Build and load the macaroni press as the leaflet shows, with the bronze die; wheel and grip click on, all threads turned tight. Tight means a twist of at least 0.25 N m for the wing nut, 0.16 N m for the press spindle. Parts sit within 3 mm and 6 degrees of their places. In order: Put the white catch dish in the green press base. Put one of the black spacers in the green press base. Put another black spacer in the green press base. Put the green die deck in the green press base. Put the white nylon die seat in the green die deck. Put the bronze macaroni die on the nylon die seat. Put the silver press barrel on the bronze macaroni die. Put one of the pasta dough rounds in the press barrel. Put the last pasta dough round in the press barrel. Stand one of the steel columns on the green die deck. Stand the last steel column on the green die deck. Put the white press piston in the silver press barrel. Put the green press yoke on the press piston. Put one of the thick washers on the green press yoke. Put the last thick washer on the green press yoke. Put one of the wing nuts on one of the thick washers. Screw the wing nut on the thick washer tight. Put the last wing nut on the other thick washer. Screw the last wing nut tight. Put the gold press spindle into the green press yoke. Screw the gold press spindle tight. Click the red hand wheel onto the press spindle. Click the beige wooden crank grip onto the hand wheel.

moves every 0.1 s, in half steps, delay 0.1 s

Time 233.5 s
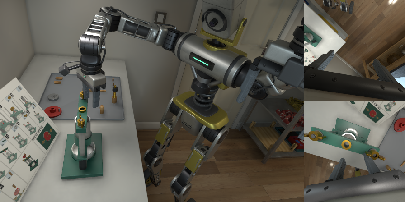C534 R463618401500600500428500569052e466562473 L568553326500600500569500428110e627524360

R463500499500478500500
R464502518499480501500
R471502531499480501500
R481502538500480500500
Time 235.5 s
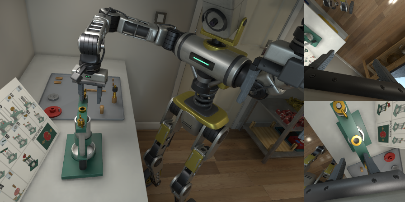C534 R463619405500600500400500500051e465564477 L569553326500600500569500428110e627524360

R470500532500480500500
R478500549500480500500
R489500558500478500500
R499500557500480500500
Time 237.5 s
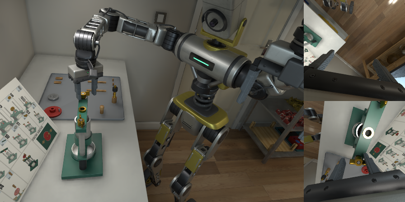C534 R456619414500600500430500429052e464566486 L569553326500600500569500428110e627524360

R481502546500480500500
R499500542500480500500
R513500537501480501500
R523500530501480501500
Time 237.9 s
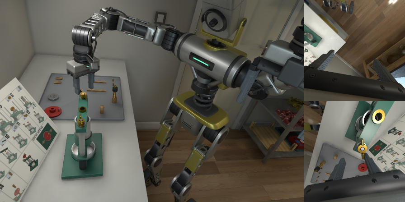C534 R455619423500600500441499419052e463567495 L568553326500600500569500428110e627524360

R532500516500480500500
R541500499501480499500
R543500484501478499500
R539500474500478500500e499494476
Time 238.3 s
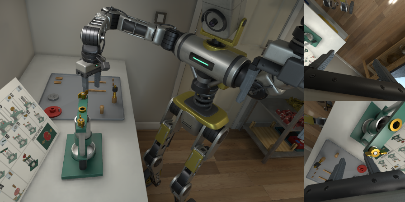C534 R461619425499600500452500412052e464567497 L568553326500600500569500428110e627524360

R525500468499478499500e499494470
R504500463500480500500e501492463
R488502462500480500500
R478502466500480500500
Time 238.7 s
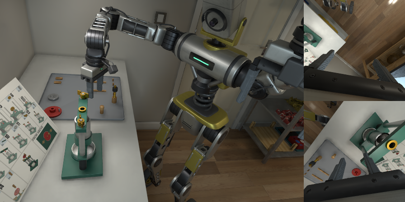C534 R465619418499600500466500406051e463566491 L568553326500600500569500428110e627524360

R467502477499478499500
R452500490500478500500
R445500503500480500500
R446500510499482501500
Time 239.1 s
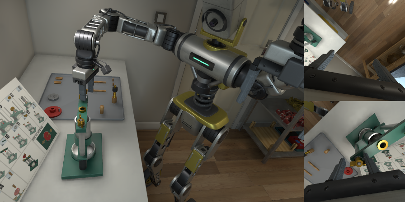C534 R457619414500600500482500402052e464566486 L569553326500600500569500428110e627524360

R459500515499486501500
R476500512500490500500
R496500504
R510500493
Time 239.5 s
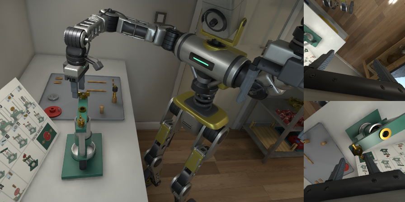C534 R450619416500600500492500400052e463567487 L568553326500600500569500428110e627524360

R523500484
R532500478
R527500482
R513500490
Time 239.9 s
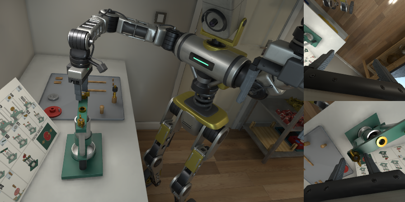C534 R455619413500600500492500400052e464567485 L568553326500600500569500428110e627524360

R503500497500498500500
hold
hold
R497502500500502500460
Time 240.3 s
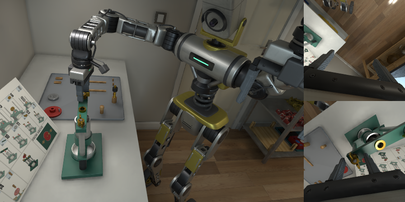C534 R456619412500600500492500400052e464567484 L568553326500600500569500428110e627524360

R497504500500504500460
R497504500500502500460
R500500500501508501480
R500500500501542501500
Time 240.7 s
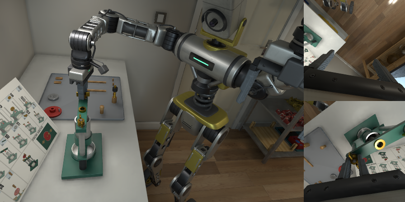C534 R455620412500600500491500400020e464567484 L568553326500600500569500428110e627524360

R500500500500582500500
R500502500500600500500e501490501
R500502500500604500500
R500502500500606500500
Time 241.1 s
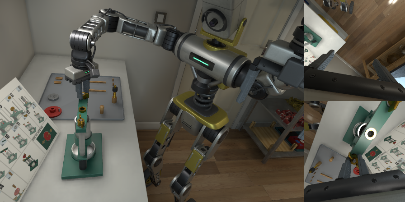C534 R455620412500600500437500422020e464566484 L568553326500600500569500428110e627524360

R500502500500606500500
R500502500500604500500
R500502500500604500500
R500502500500606500500
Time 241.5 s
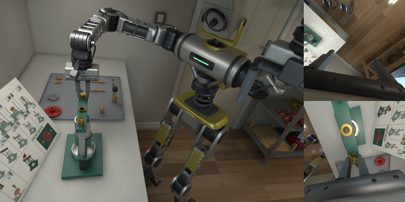C534 R456620412500600500401500487020e464565484 L568553326500600500569500428110e627524360

R497502500500606500500e501492499
R497502500500604500500
R497502500500602500500
R497502500500588500500
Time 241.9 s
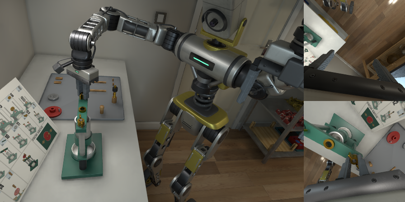C534 R456620412500600500420500560020e464564484 L569553326500600500569500428110e627524360

R497502500500570500500
R497502500500562500500
R497502500500562500500
R499502501500564500500e501490499
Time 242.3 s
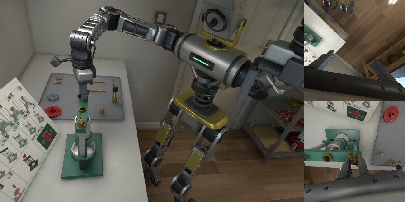C534 R456620412500600500458500591020e464564484 L569553326500600500569500428110e627524360

R499502501501564501500
R499502501501564501500
R499502501500560500500
R499502501500542500500
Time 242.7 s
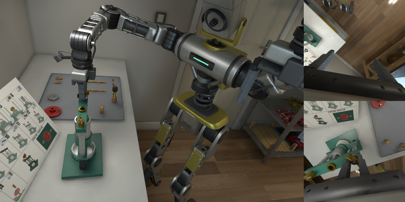C534 R456620412500600500499500600021e464562484 L568553326500600500569500428110e627524360

hold
hold
hold
R499502501500510500521
hold
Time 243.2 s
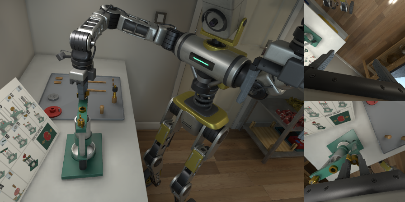C534 R456620412500600500508500600021e464562484 L568553326500600500569500428110e627524360

hold
R501500499500506500500
R501490499
R500472500
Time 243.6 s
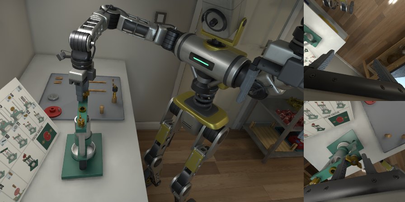C534 R455620412500600500512500599042e464562484 L568553326500600500569500428110e627524360

R501454510500496500500
R508442528500486500500
R514458555500472500500
R522502584500458500500
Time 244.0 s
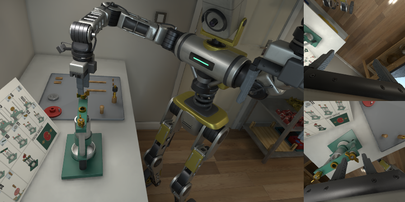C534 R456612415500600500509500600042e465559487 L568553326500600500569500428110e627524360

R526538602500450500500
R526552608501448499500
R527552607501448499503
R527552607501448499500
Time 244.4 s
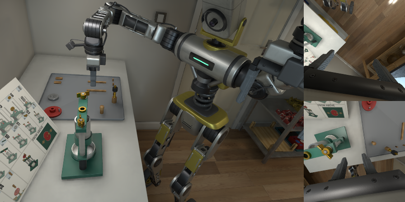C534 R461616435499600500475500597042e466564507 L568553326500600500569500428110e627524360

R527552607500448500500
R526554605500448500500
R526552605501448499500
R526552605501448499500
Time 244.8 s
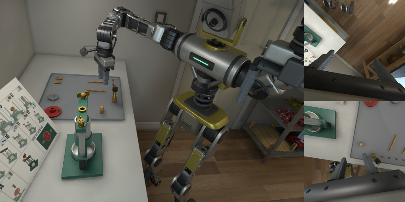C534 R467628458499600499440500580045e474573530 L568553326500600500569500428110e627524360

R526552605500446500500
R527552607500446500500e600538587
R526550600501452499500e599536571
R522550584500458500500
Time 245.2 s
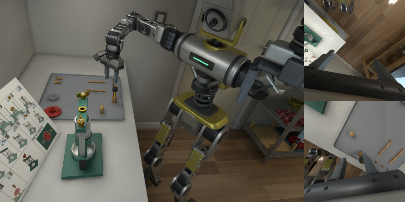C534 R472639480500600499414500551045e492580550 L568553326500600500569500428110e627524360

R516548560501468501500
R508542531
R501528510501494499500
hold
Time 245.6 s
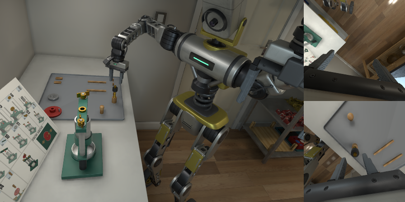C534 R476649493499600500405499531045e506583558 L569553326500600500569500428110e627524360

R500502500500500500500
hold
hold
R499516501
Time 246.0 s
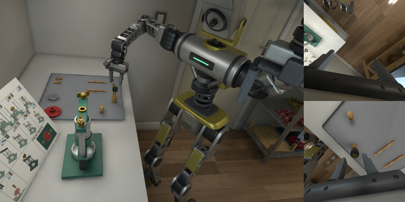C534 R476650494500600500405500530045e506583558 L568553326500600500569500428110e627524360

R499532501
R499544501
R499546499e487502495
R500536500500502500500
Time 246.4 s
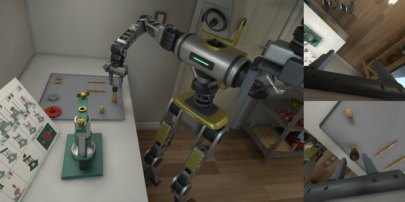C534 R476656494500600500405500530045e504582558 L568553326500600500569500428110e627524360

R500522500
R500512500
hold
hold
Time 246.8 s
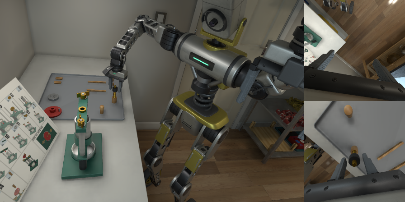C534 R476662494500600500405500531045e502583556 L568553326500600500569500428110e627524360

R500498500500500500493
hold
R500500500500500500493
hold
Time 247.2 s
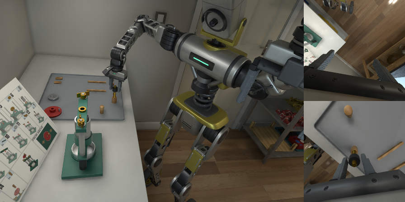C534 R476662494500600500405500531038e502582556 L568553326500600500569500428110e627524360

R500500500500500500493
R500500500
hold
hold
R500484500500500500493
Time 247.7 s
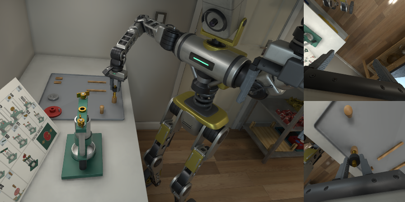C534 R476662494500600500405500531029e502582556 L568553326500600500569500428110e627524360

R500466500500500500504
R500454500
R500448500
R500442500
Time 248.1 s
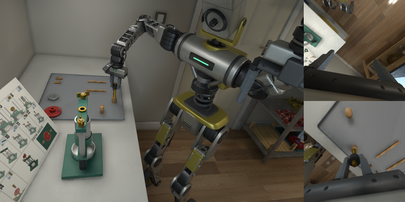C534 R476656494500600500405500531029e504583558 L568553326500600500569500428110e627524360

R500436500e514510506
R500420500e510510504
R500404494500496500500e496508496
R496394476500488500500e465502481
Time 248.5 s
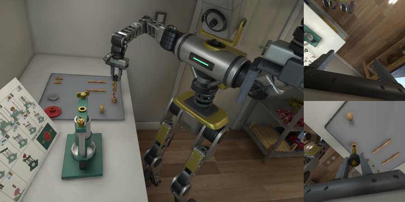C534 R476639494500600500405500530029e507584559 L568553326500600500569500428110e626524360

R491396453500480500500
R486414425501466499500
R484434402501456499500
R483446389500450500500
